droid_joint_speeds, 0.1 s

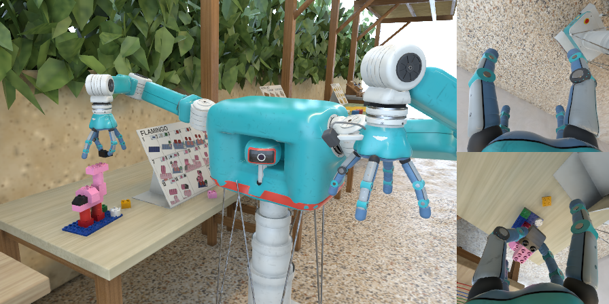R joints 83 101 -66 116 109 -92 -61, 375 -424 211, 0 0 -100, -11 99 1, 27, tips 0 -19 123, 76 0 122, 0 21 123, -78 0 121. L joints 65 87 -29 103 -76 115 -53, 403 431 273, 0 0 -100, 0 -100 0, 126, tips 0 73 123, 73 0 123, 0 -73 123, -73 0 123. Torso joints 323. Base. Camera 974 574 482, -76 -61 -24, -63 78 1

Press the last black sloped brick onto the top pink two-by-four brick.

[0.37, -0.36, -0.35, -0.21, -0.04, 0.07, -0.35, 0.90, 0.000, 0.000, 0.000, 0.000, 0.000, 0.000, 0.000, 0.000, 0.000, 0.000, 0.000, 0.000, 0.00, 0.01, 0.01, 0.01, 0.01, 0.00, 0.00, 0.00, 0.000, 0.000, 0.000, 0.000, 0.000, 0.000, 0.000, 0.000, 0.000, 0.000, 0.000, 0.000, -0.001, 0.000, 0.000, 0.00]
